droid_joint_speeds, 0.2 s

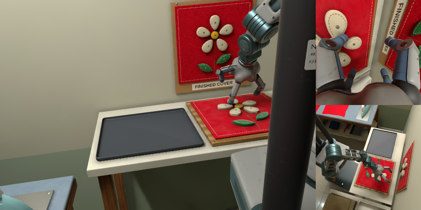R joints 46 -86 21 121 25 6 61, 615 62 73, 64 -1 -77, 65 -51 56, 134, tips 0 -82 157, 71 0 158, 0 71 158, -71 0 158. Torso joints 538. Camera -362 306 409, 92 8 -38, 5 -100 -8

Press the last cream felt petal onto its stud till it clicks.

[0.18, -0.24, -0.67, 0.31, -0.12, 0.30, 0.08, 0.00, 0.000, 0.046, 0.026, 0.000, 0.000, 0.000, 0.000, 0.000, 0.000, 0.000, 0.000, 0.000, 0.002]
